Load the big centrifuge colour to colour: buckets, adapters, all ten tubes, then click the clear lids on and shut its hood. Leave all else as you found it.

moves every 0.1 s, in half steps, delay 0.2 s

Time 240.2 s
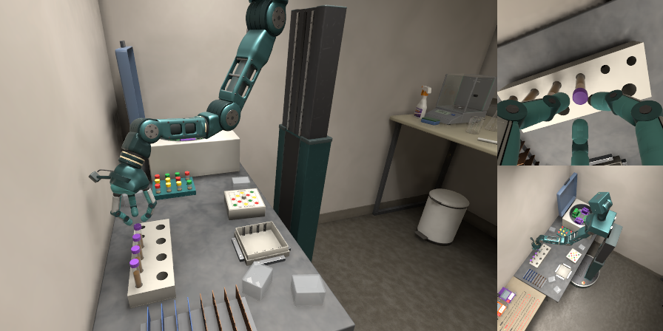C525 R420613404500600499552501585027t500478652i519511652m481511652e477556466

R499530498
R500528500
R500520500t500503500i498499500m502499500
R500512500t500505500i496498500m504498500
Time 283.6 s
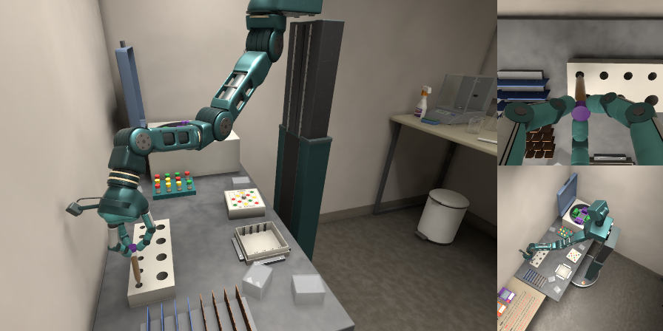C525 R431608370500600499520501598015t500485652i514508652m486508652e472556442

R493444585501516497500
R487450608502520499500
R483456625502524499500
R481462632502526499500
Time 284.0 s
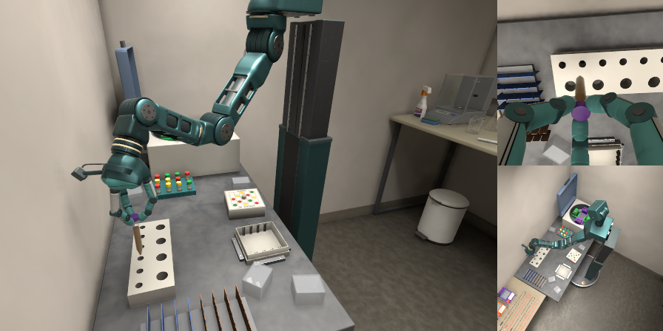C525 R430594383499600499528501596015t500485652i514508652m486508652e472562448

R481466632501526497500
R479470633501526497500
R478474635504526499500
R479480637504528499500
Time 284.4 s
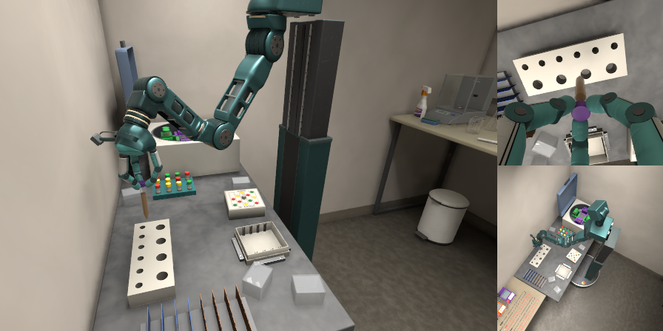C525 R426586410499600499545501589015t500485652i514508652m486508652e472570460

R479484637502528499500
R476486636502528499500
R474488637502528499500
R474494637501528502500
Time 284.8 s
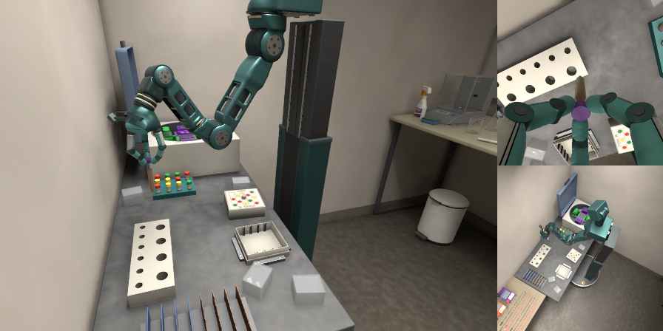C525 R421582442499600499564501577015t500485652i514508652m486508652e469575476

R473496638498528505500
R472498636498528505500
R474494635498528505500
R476488634498528507500
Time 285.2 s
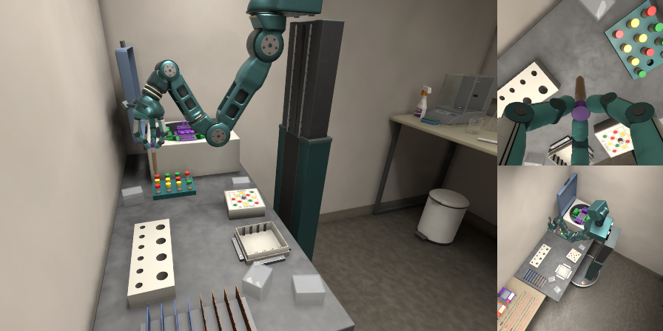C525 R415581470497600498578504563015t500485652i514508652m486508652e468578490

R477482634497526508500
R479476633497524508500
R477472634497522508500
R474468631498518505500
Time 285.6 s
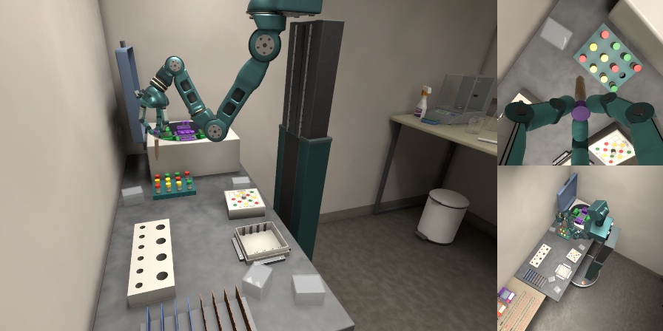C525 R411578494492600496587509549015t500485652i514508652m486508652e467577500

R473468629499516503500
R474470631501512497500
R479476631502510495500
R485482635504508494500
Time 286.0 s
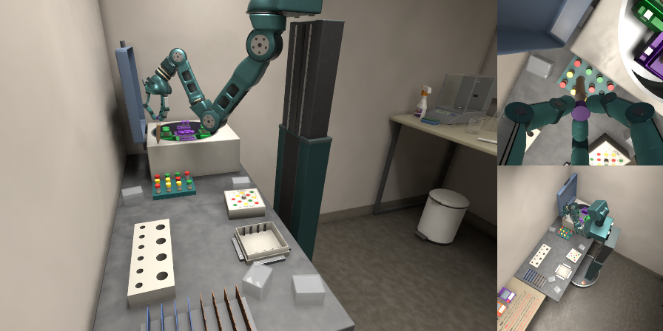C525 R405572521488599495592513537015t500485652i514508652m486508652e462572515

R493486636504506494500
R502484635503504492500
R508482634503502492500
R514482634503500492500
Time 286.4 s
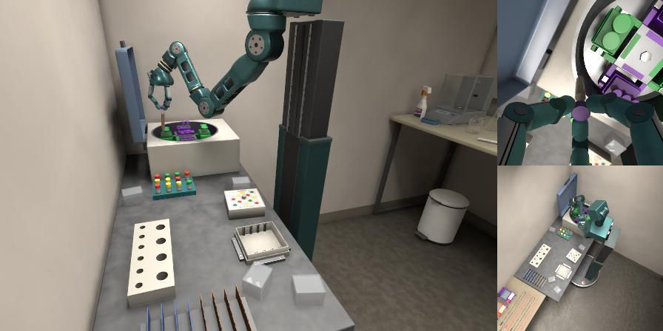C525 R402567553494600497595506532015t500485652i514508652m486508652e458560535

R515486632504498494500
R512494629504500494500
R508506617
R504518597
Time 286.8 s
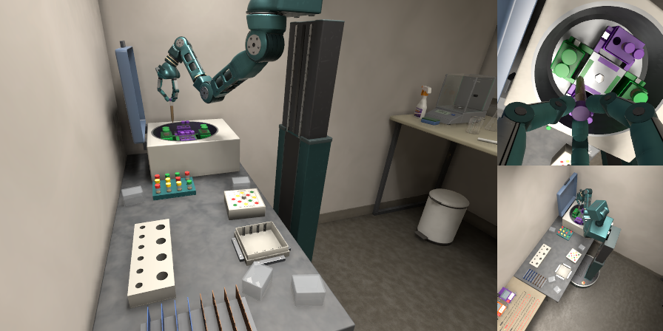C525 R405565581500600499595501532015t500485652i514508652m486508652e458548550

R500530571
R499538546
R499540524503502501500
R497534510
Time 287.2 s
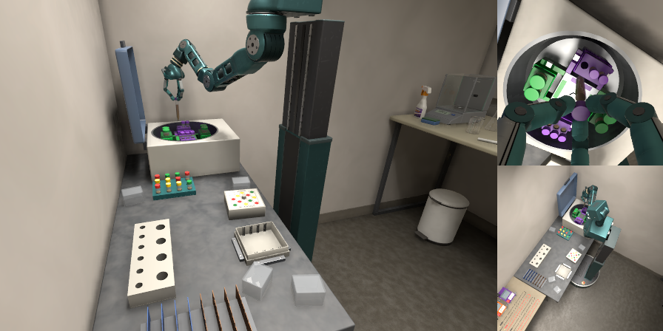C525 R405569596500600499595500532015t500485652i514508652m486508652e460541556

R498524501
R499512498
hold
hold
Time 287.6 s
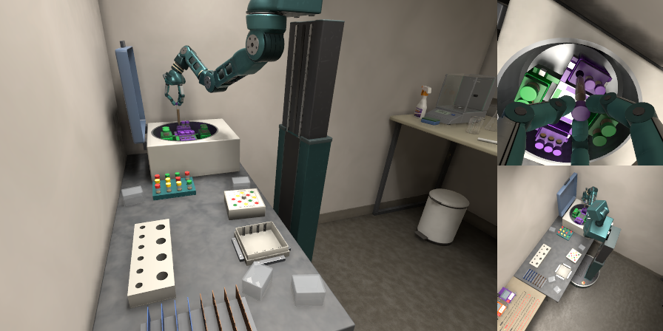C525 R405575598500600500595500531015t500485652i514508652m486508652e461542557

R497506499
R497514497501500497500
R497518497
R497520499
R500524500
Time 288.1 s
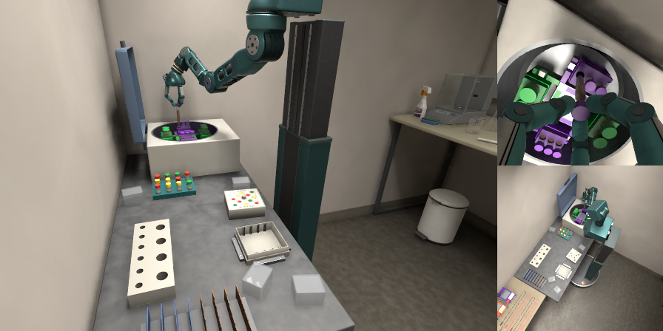C525 R405577598500600500595500531015t500485652i514508652m486508652e461543556

R502528499
R502532499
R500536500
R500542500
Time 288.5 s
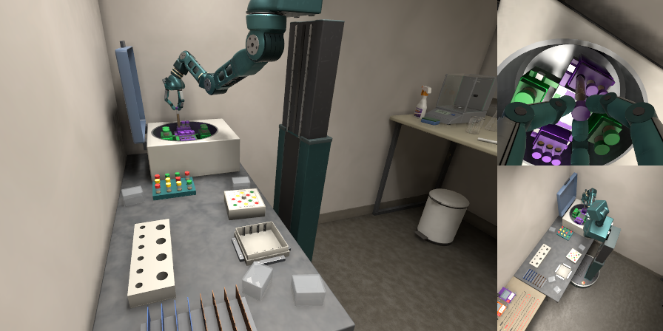C525 R404582598501600501595499531015t500485652i514508652m486508652e461544555

R500546500
R500548500
R500544500
R500538500
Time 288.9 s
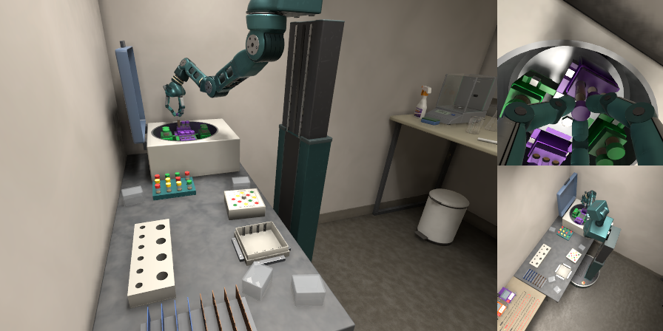C525 R404591598501600500595499531015t500485652i514508652m486508652e462547554

R500530500
R500522500
R500516500
hold
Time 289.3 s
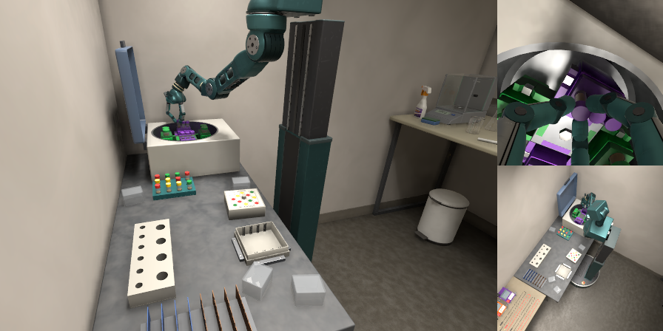C525 R404599598501600500595499531015t500485652i514508652m486508652e463549553

hold
Rt500505498i492496496m507496497
Rt500502499i497499499m503499499
Rt500499500i501500500m499500500
Rt500499500m499501500
Rt500498500i501501500m499501500
R499502498t500498500i502501500m498501500
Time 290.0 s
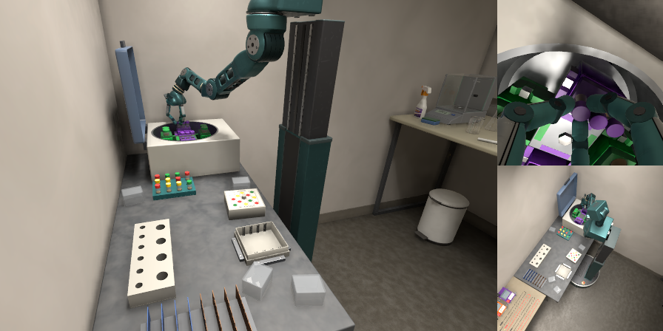C525 R404600598501600501595499531018t500484652i515509652m484509652e463549553

Rt500497500i503502500m497502500
Rt500496500i502501500m498501500
Ri502501500
hold
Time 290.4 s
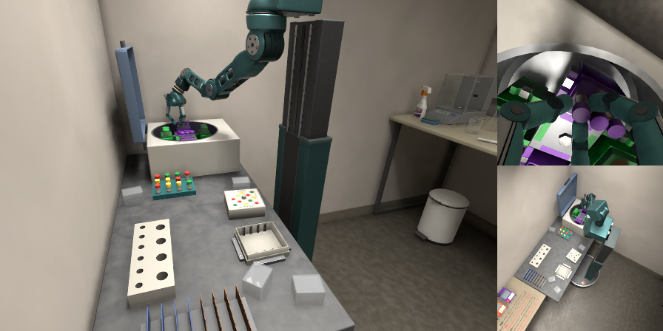C525 R404601598501600500595499531023t500481652i517510652m482510652e463549553

R500496500t500499500
R500486500
R500474500m499500500
R503456497
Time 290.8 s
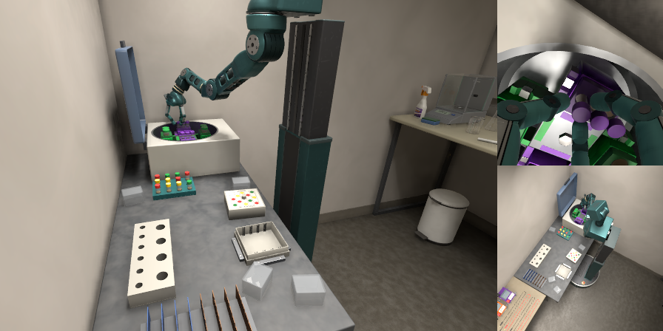C525 R404601598501600501595499531026t500478652i519511652m482511652e463549553

R505444490500498500500t500497500i503502500m497502500
R511446472500496500500t500491500i508505500m492504500
R518456452500492500500t500486500i512507500m488507500
R528472424500490500500t500484500i515508500m485508500
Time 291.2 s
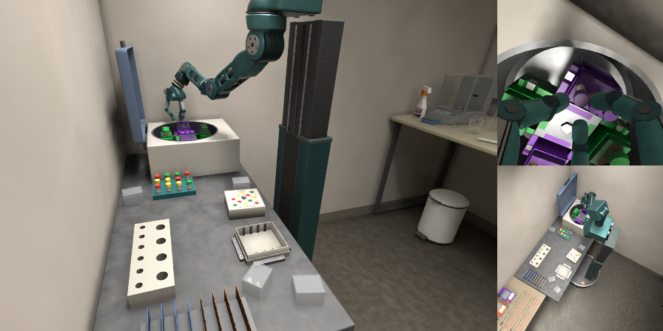C525 R405592597501600501595499532028t500477652i519511652m480511652e463549553

R535484402500486500500t500484500i515509500m485509500
R540498383498484501500t500489500
R543508374499484503500
R540522368500486506500
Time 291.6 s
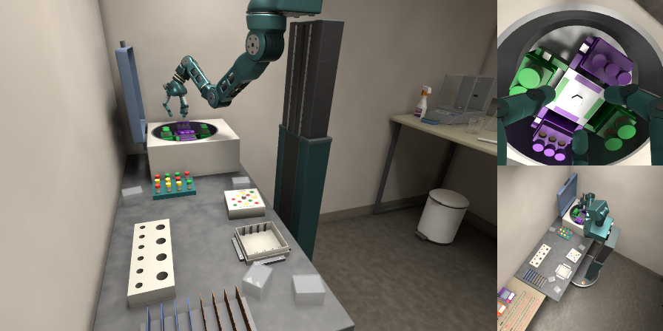C525 R410586583500600502592500538065t500459652i535520652m465520652e466559546

R536528368501486508500
R536530368499486509500
R537530369498484507500
R541530370500482504500
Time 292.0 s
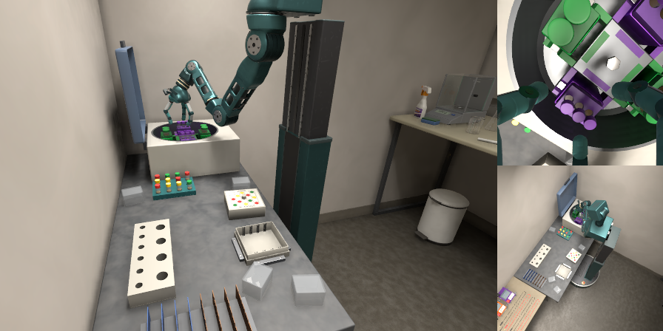C525 R418589557495600503588503548077t500453652i541523652m460523652e474574530

R544530371501478502500
R549528373500474500500
R551528374499472498500
R553524378499470496500
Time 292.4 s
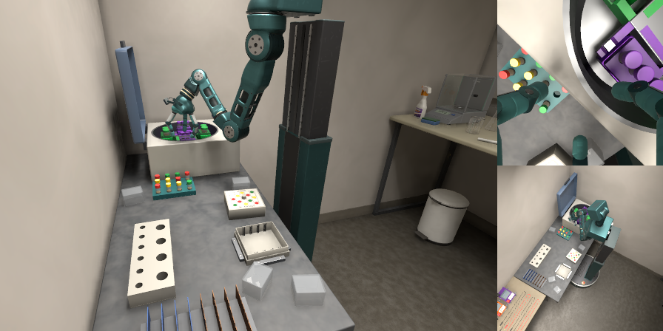C525 R427595531490599503581506559077t500453652i541523652m460523652e486584513

R555522377500466494500
R557518377499464492500
R559516376499462492500
R559514378498460490500
